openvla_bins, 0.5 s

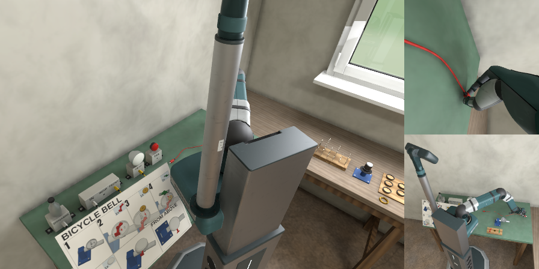R 123 -70 1637, 38 49 78, -53 -58 62, 0, tips 15 37 124, 16 59 125, 6 44 66. Camera 953, 9 -79 -61

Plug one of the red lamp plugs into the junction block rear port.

123 77 73 121 122 111 0 129 132 126 129 124 126 128 129 127
